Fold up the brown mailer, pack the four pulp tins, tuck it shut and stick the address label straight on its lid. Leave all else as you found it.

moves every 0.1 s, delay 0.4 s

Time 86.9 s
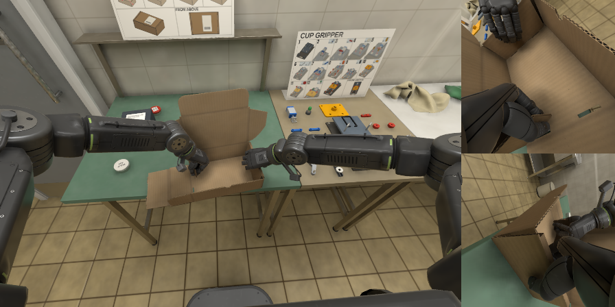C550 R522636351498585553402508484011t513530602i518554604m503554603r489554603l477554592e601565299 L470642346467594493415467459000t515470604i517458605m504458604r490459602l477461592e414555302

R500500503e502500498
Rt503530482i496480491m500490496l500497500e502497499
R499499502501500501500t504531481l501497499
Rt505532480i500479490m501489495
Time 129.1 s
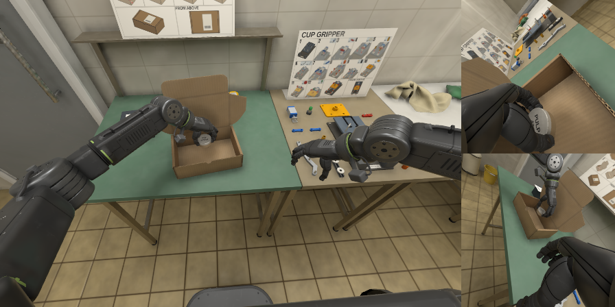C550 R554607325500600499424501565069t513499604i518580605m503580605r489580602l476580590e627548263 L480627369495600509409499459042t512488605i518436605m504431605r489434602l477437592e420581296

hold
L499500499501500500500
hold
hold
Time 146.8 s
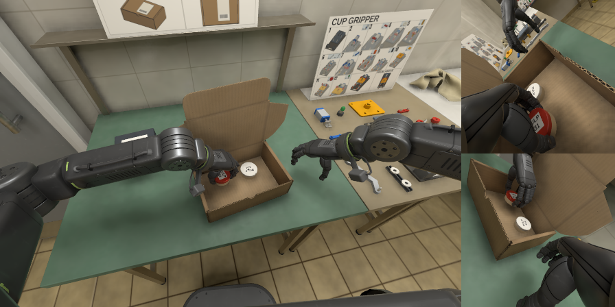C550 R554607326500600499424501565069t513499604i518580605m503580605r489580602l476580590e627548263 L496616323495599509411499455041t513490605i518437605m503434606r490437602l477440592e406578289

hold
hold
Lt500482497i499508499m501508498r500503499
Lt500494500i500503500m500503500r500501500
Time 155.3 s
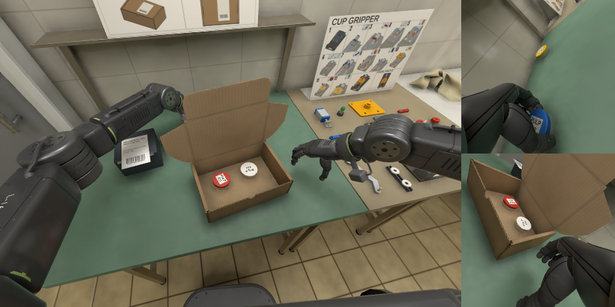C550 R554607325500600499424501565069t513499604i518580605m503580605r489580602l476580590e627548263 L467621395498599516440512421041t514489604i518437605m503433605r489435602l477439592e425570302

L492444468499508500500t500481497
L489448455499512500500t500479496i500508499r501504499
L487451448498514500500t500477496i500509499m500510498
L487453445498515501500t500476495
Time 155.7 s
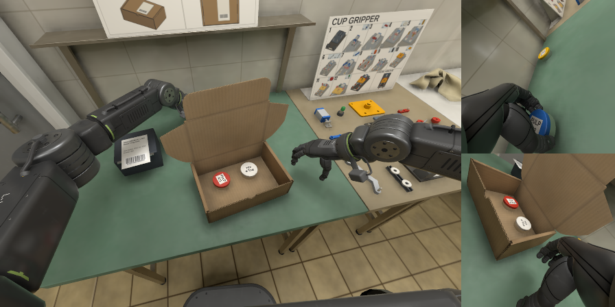C550 R554607325500600499424501565069t513499604i518580605m503580605r489580602l476580590e627548263 L467616394498599516440512421042t513489604i518437605m503433605r489435602l477439592e423567302

L487453444498515501500
L487453444498515501500i499509498e464481474
L487453444498516501500e466480472
L487454443498516501500
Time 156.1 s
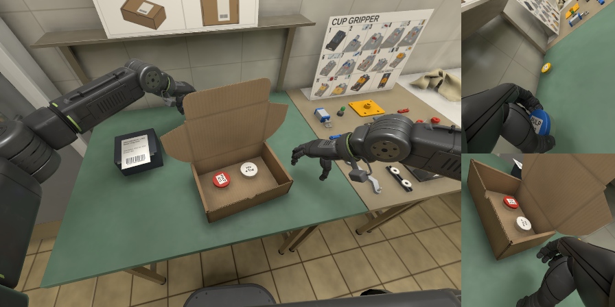C550 R554607325500600499424501565069t513499604i518580605m503580605r489580602l476580590e627548263 L465599384500599516432512427041t513489604i518437605m503433605r489435602l477439592e410560297

L487454443498516501500
L487454443498516501500
L488455443498515502500
L492458440498514502500
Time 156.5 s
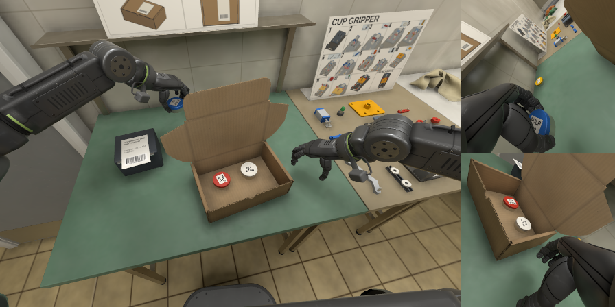C550 R554607326500600499424501565069t513499604i518580605m503580605r489580602l476580590e627548263 L461585367501599515422510439041t513489604i519438605m503433605r489435602l477439592e397554288

L497463437498513502500
L505472434499512502500
L513482433498510501500e487492479
L524494435498506501500e491491484
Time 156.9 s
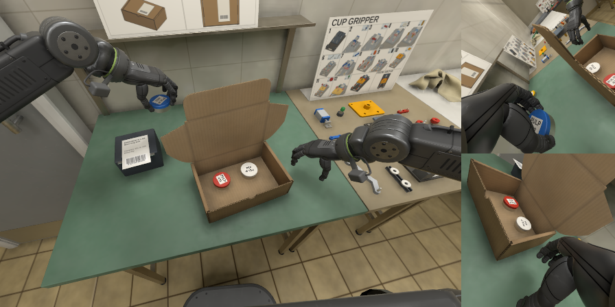C550 R554608326500600499424501565069t513499604i518580605m503580605r489580602l476580590e627548263 L457571349502599514412508452041t513489604i518438605m503433605r489435602l477439592e389549280

L534503440498503501500
L546512451498499502500
L555517464498496502500
L562520480499494501500
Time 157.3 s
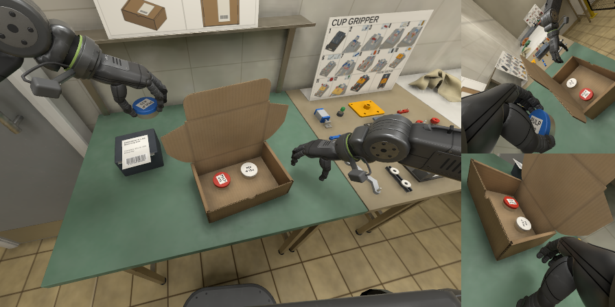C550 R554608326500600499424501565069t513499604i518580605m503580605r489580602l476580590e627548263 L458561330501599513407506464041t513489604i518438605m503433605r489435602l477439592e384546272

L566522492499492501500
L568523501499491500500
L569523506499490500500
L568523508500489500500e563495548
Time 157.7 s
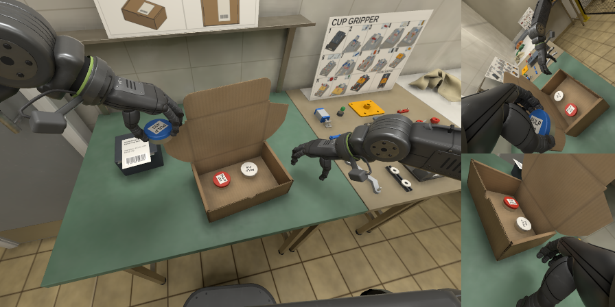C550 R554607326500600499424501565069t513499604i518580605m503580605r489580602l476580590e627548264 L471563314499599512407504464041t513489604i518438605m503433605r489435602l477439592e384543273

L568524509500489501500e565494543
L566528509500490501500e566491536
L562533509500490500500e565494529
L552544508501492500500
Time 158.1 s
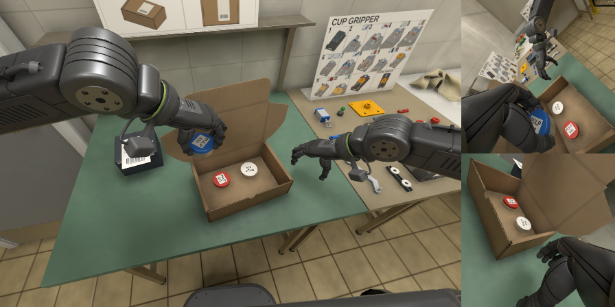C550 R554607326500600499424501565069t513499604i518580605m503580605r489580602l476580590e627548263 L491570313497599510410502456041t513489604i518438605m503433605r489435602l477439592e398542289

L541553506501493500500
L526562504
L514567501
L506571500
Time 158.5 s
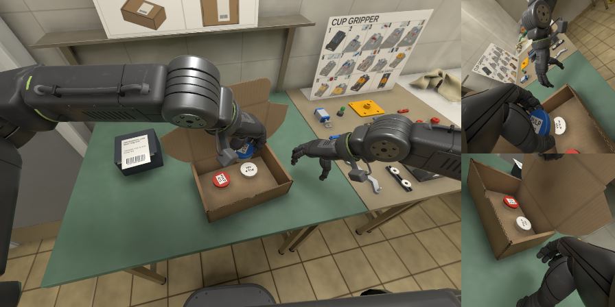C550 R554608326500600499424501565069t513499604i518580605m503580605r489580602l476580590e627548263 L514581317494599508417499445041t513489604i518438605m503433605r489435602l477439592e423540303

L501570499
L500561498
L498547499
L499529498
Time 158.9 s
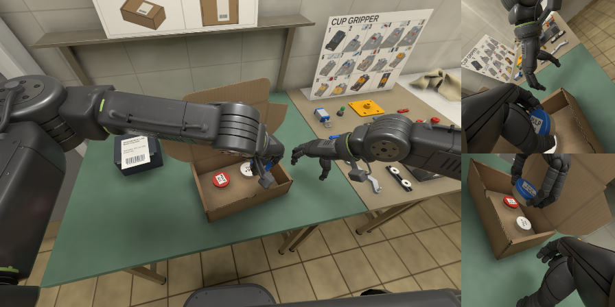C550 R554607326500600499424501565069t513499604i518580605m503580605r489580602l476580590e626548263 L522597318493599508419499441041t513489604i518438605m503433605r489435602l477439592e430547306

hold
L499505499t499483497i499505499m501509498r501503500
hold
L499501499
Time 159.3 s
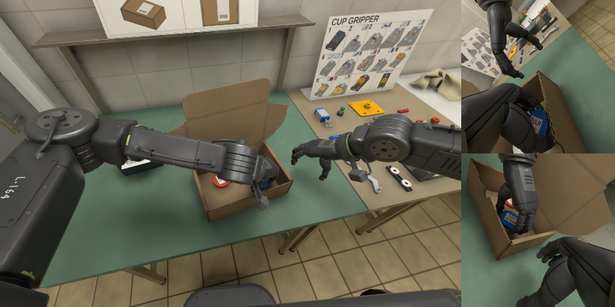C550 R554607326500600499424501565069t513499604i518580605m503580605r489580602l476580590e627548263 L523616318493599508419499441041t513489604i518438605m503433605r489435602l477439592e432561306

Lt499482497i499506499
Lt499485498i499505499m501507499
Lt500495500i500502500m500502500r500501500
Lt500501500i500499500m500499500r500499500l500499500
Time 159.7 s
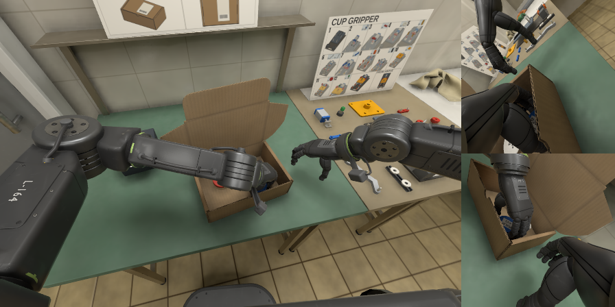C550 R554607326500600499424501565069t513499604i518580605m503580605r489580602l476580590e627548263 L523620318494599509419500441041t513489604i518438605m503433605r489435602l477439592e432563306

Lt500501500i500498500m500498500r500498500l500498500
Lt500501500i500497500m500498500r500497500l500497500
Lt500502500i500497500m500497500r500497500l500497500
Lt500505500i500493500m500495500r500494500l500493500
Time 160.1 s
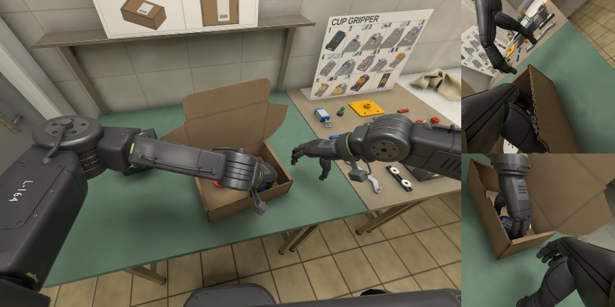C550 R554607326500600499424501565069t513499604i518580605m503580605r489580602l476580590e627548263 L523620318494599509419500441042t512490604i518438605m503433605r489435602l477439592e432563306

Lt500509500i500488500m500490500r500489500l500486499
Lt500509500i500487500m500491500r500489500l500486498
Lt500506500
Lt500502500l500496498
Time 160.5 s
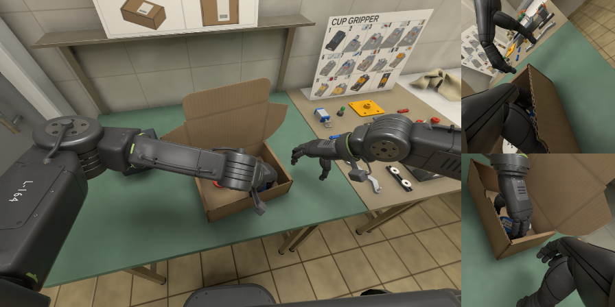C550 R554607326500600499424501565069t513499604i518580605m503580605r489580602l476580590e627548263 L523620318494599508419500441046t513492604i518435605m503431605r489432602l477436592e432563305

Ll500498499
Ll500498500
hold
hold
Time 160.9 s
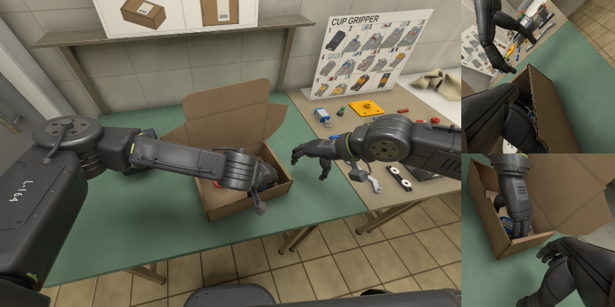C550 R554607326500600499424501565069t513499604i518580605m503580605r489580602l476580590e627548263 L523620318494599508419500441067t513501604i518422605m503421606r489421603l477422590e432563305

R517498501500507500500 L499477499
R536498504500515500500 L499455499
R551501505500521500500 L499436499
R557506505500523500500 L496431498
R555507505500524499500 L479444496499502500500
R550503506501524499500 L458462493499504499500e454475486
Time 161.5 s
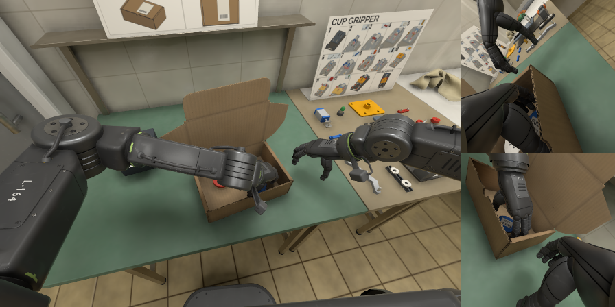C550 R556607326500600499426501567069t513499604i518580605m503580605r489580602l476580590e627548262 L523617318494599508419500441068t512501605i518421605m503420605r489420603l477419589e432563305

R542488506501524499500 L440477491498506499500
R533476505501523499500 L431484489498507499500
R521475503500517499500 L428485487497508499500
L429485485497508499500
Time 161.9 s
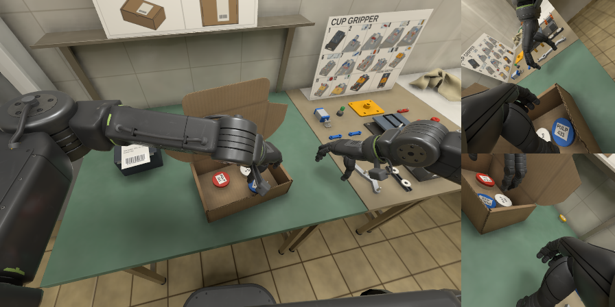C550 R575609329499600499447500585069t513499604i517580605m503580605r489580602l476580590e629553249 L518597318494599508419500442068t513501605i518421605m503420605r489420602l477419589e425550305

L430483482497507499500e433493446
R501497500 L431481480498507499500e437492439
L433478477498506499500
L433477475497505499500
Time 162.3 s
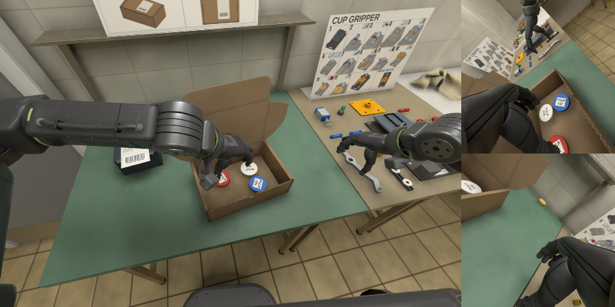C550 R584602330500600500465500594069t513499604i517580605m503580605r489580602l476580590e630554244 L500591315496600507415500448068t513501605i518421605m503420605r489420602l477419589e409547297

L433480478497502499500
L431487484497497499500
L432501496497491499500
L435514508497485499500
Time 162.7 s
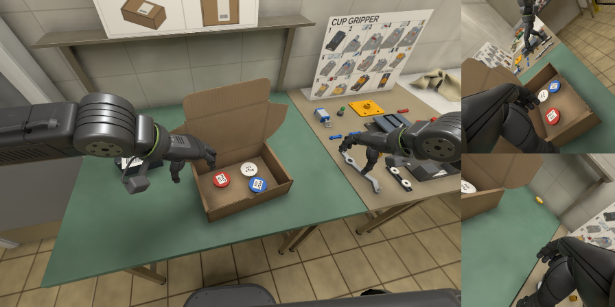C550 R585602330500600499467500594069t513499604i517580605m503580605r489580602l476580590e630554244 L479586309498600506411501454068t513501605i518421605m503420605r489420602l477419589e389546279

L441527519496480500500
L449532524497478500500
L464526519498483500500
L480516511
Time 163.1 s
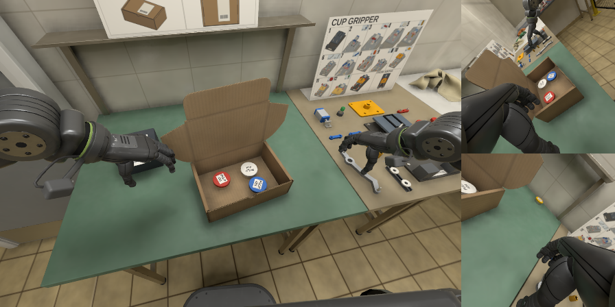C550 R585602330500600500466500594069t513499604i517580605m503580605r489580602l476580590e630554244 L458583305500600503413501451068t513501605i518421605m503420605r489420602l477419589e376547256

hold
hold
hold
hold
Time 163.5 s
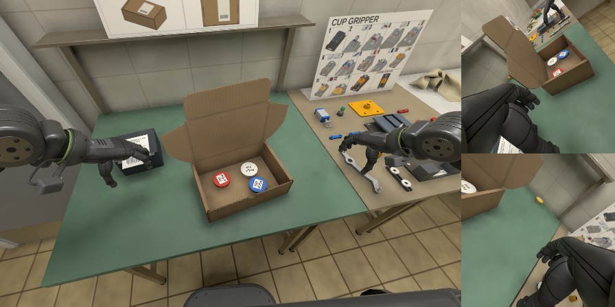C550 R585602330500600499466501594069t513499604i517580605m503580605r489580602l476580590e631554244 L444591311501600500425500434068t513501605i518421605m503420605r489420602l477419589e373550244

hold
hold
R498500499
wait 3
R500499499
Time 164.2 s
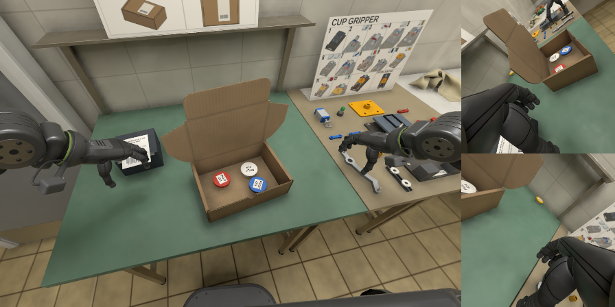C550 R585602330500600499466501594069t513499604i517580605m503580605r489580602l476580590e631554244 L442593312500600500426500433068t513501605i518421605m503420605r489420602l477419589e373550244

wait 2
B500498503
B499493513
B497484528
L501499499 B495476543
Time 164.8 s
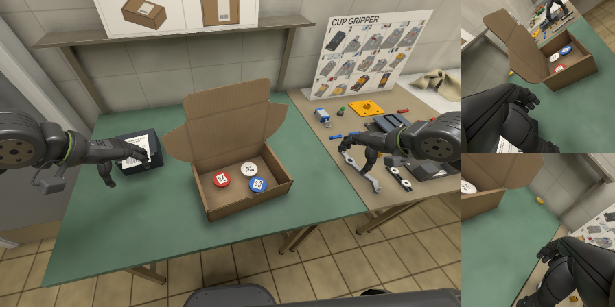C550 R584602330500600499466501594069t513499604i517580605m503580605r489580602l476580590e631554244 L442593312500600500426500433068t513501605i518421605m503420605r489420602l477419589e373550244

B494469555
B494463564
B494459571
B494457576
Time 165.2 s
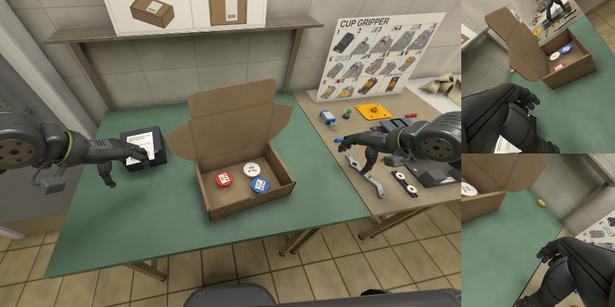C550 R585602330501600499466501594069t513499604i517580605m503580605r489580602l476580590e631554242 L443593312501600500426500433068t513501605i518421605m503420605r489420602l477419589e373550246

B494456577
B494457574
B494461568
B495466560
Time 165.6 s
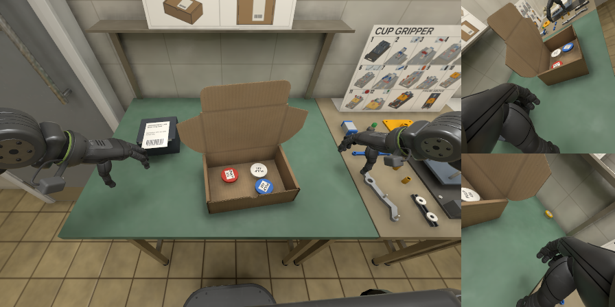C550 R584602331500600500466500594069t513499604i517580605m503580605r489580602l476580590e629554242 L442592312500600500426500433068t513501605i518421605m503420605r489420602l477419589e371550248

B496473549
B497480535
B498489520
hold
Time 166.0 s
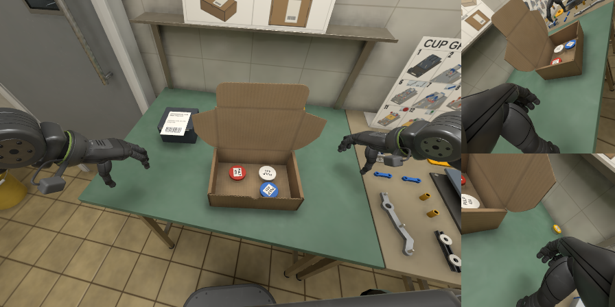C550 R584603331500600499466501594069t513499604i517580605m503580605r489580602l476580590e630554245 L442592312500600500426500433068t513501605i518421605m503420605r489420602l477419589e372550244

hold
hold
hold
hold
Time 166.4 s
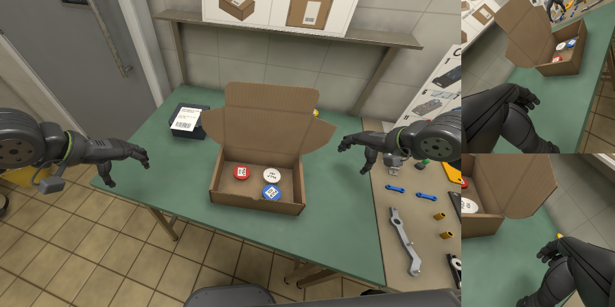C550 R584603331500600499466501594069t513499604i517580605m503580605r489580602l476580590e630554244 L442592312500600500426500433068t513501605i518421605m503420605r489420602l477419589e372550244

R501500519501497500500
R500500540503494499500
R499500558504493498500
R499500565504494498500
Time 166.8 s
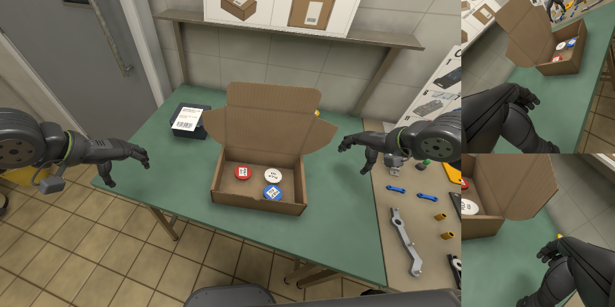C550 R585602330500600499466501594069t513499604i517580605m503580605r489580602l476580590e631554244 L442593312500600500426500433068t513501605i518421605m503420605r489420602l477419589e373550244

R499501566505496498500
R499501566505499498500t500499500i500501500m500501500r500501500
R498501566506503498500t500496500i500505500m500504500r500504500l500504498e476486556
R498502567506507498500
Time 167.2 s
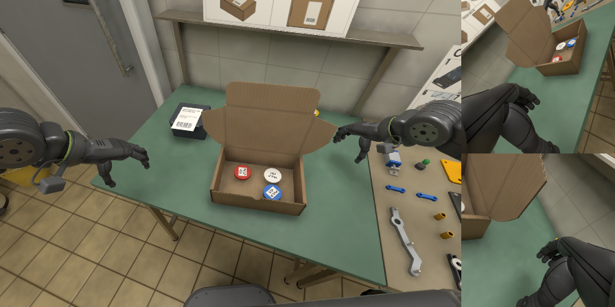C550 R585603342501600501461499592069t513499604i517580605m503580605r489580602l476580590e630551253 L442593312500600500426500433068t513501605i518421605m503420605r489420602l477419589e373550244

R497502567506511498500
R496502567506514498500
R495501566505518498500i500500501
R494501565505520498500e454500553
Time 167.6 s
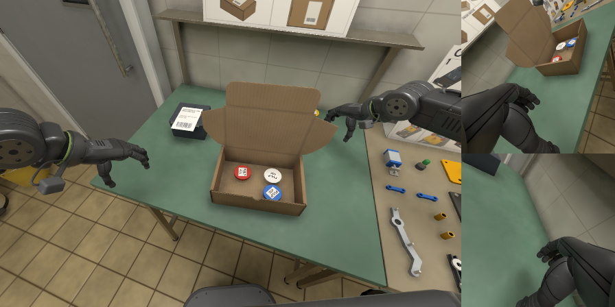C550 R584603363503600505460496592074t513496604i518583605m503582605r489583602l477581589e624547271 L442592312500600500426500433068t513501605i518421605m503420605r489420602l477419589e373550243

R494501562505522498500e450502551
R494501557505521498500i500499500e449504544
R495499541505516498500
R497499523
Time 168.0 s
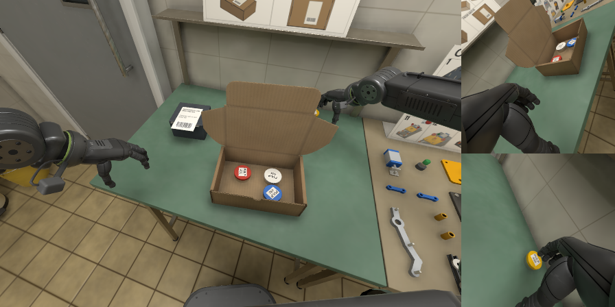C550 R583604384505599509475493596078t513494604i518585605m503584605r489584602l477583589e614544287 L442592312500600500426500433068t513501605i518421605m503420605r489420602l477419589e373550243

hold
hold
hold
hold
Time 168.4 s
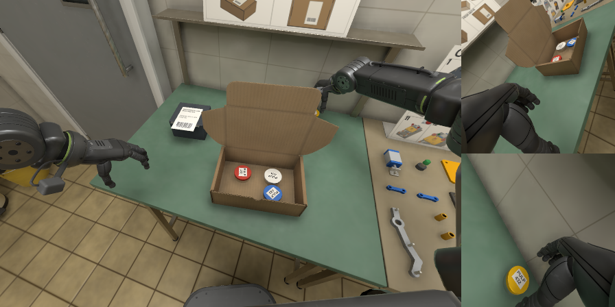C550 R582605401509599511495489599077t513495604i518584605m503584605r489584602l477583588e599545301 L442593312500600500426500433068t513501605i518421605m503420605r489420602l477419589e373550243

R499515499
R499530498
R499543498
R500545498
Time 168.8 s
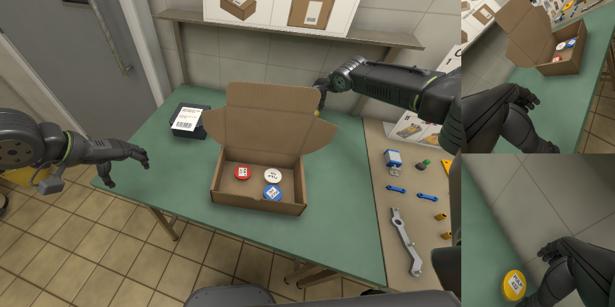C550 R582605402510599513497488599077t513495604i518584605m503584605r489584602l477583588e597546303 L442592312500600500426500433068t513501605i518421605m503420605r489420602l477419589e373550243

R500534498
hold
hold
Rt500505500i500497500m500497500r500496500l500497501
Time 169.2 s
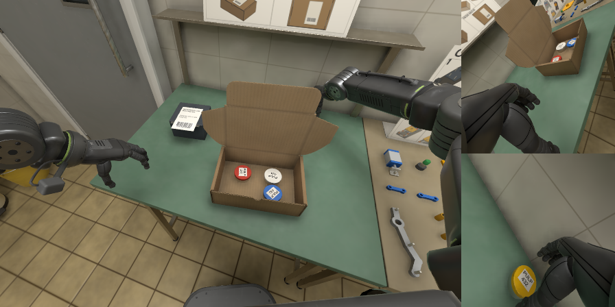C550 R581616402510599512497488599077t513495604i518584605m503584605r489584602l477583588e595551304 L442592312500600500426500433068t513501605i518421605m503420605r489420602l477419589e373550243

Rt500510500i500492500m500491500r500490500l500492503
Rt500514500i500488500m500487500r500487500l500489503
Rt500514500i500489500m500488500r500487500l500487501
Rt500514500i500489500m500488500r500487500l500490500
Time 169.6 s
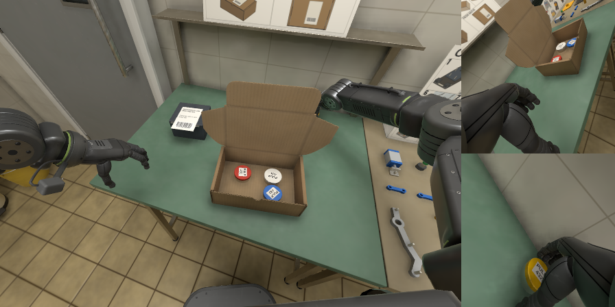C550 R581621402510599513497488599077t513495604i518584605m503584605r489584602l477583588e594554305 L442592312500600500426500433068t513501605i518421605m503420605r489420602l477419589e373550243

Rt500513500i500489500m500488500r500488500
Rt500499500i500488500m500501500r500489500l499494499
Rt500505500i500499500m500500499r501500500l500502500
Rt500516498i500498499m500499499
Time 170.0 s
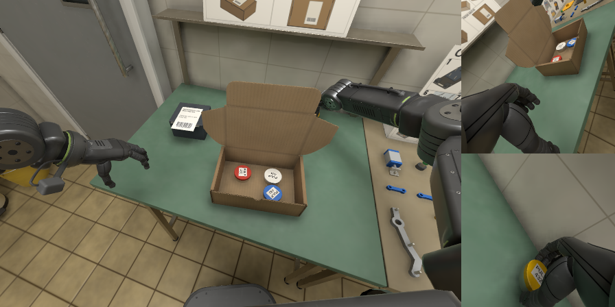C550 R581621402510599513497488599048t513510604i517570606m503570605r489568602l477565593e594554305 L442592312500600500426500433068t513501605i518421605m503420605r489420602l477419589e373550243

Rt501528495i500495499m500495499r501505500l500504500
Ri500491498m500494499r500498500
Ri499487498m500490499l500499500
Ri499486498
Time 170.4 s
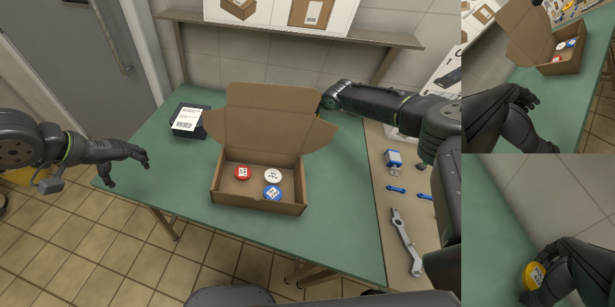C550 R581621402510599513497488599047t513508605i518566606m503569605r489563602l477563592e594554305 L442592312500600500426500433068t513501605i518421605m503420605r489420602l477419589e373550243

hold
Rt500522495r501496499
hold
hold
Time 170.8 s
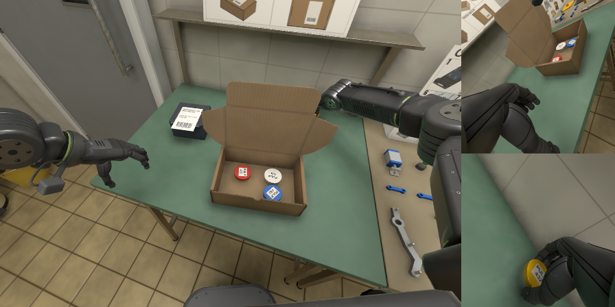C550 R581621402510599513497488599044t514513604i517568605m503570605r489566602l477565592e594554305 L442592312500600500426500433068t513501605i518421605m503420605r489420602l477419589e373550243

R500476499
R500454496e509475494
R498439485500499500500e520463485
R496438469499498500500e530462475
R498446453498497500500e539469465
R501453442498497500500e543476457
